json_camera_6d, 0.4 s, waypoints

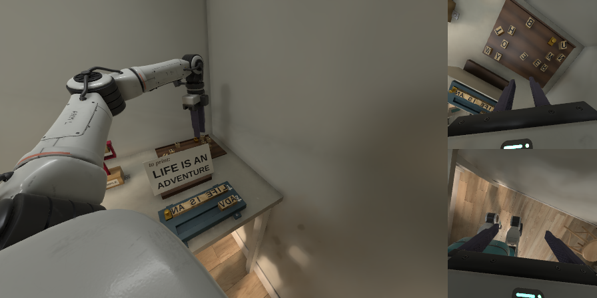R 272 231 64, 0 83 56, 70 40 -59, 128. L -106 -75 656, 0 84 55, 32 -52 79, 39. Base. Head 45 34. Camera 454, 0 -83 -56
{"right": {"position": [0.272, 0.231, 0.064], "rotation": [0.712, -0.390, 0.584, 0.703, 0.396, -0.591], "gripper": 0.128}, "left": {"position": [-0.106, -0.075, 0.656], "rotation": [-0.947, -0.172, 0.273, 0.322, -0.518, 0.792], "gripper": 0.039}, "base": [0.000, 0.000, 0.000], "head": [0.791, 0.590]}

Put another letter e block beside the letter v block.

{"right": {"position": [0.272, 0.231, 0.064], "rotation": [0.712, -0.389, 0.585, 0.703, 0.396, -0.591], "gripper": 0.128}, "left": {"position": [-0.124, -0.058, 0.739], "rotation": [-0.979, 0.113, -0.169, -0.203, -0.542, 0.816], "gripper": 0.039}, "base": [0.000, 0.000, 0.000], "head": [0.789, 0.589]}
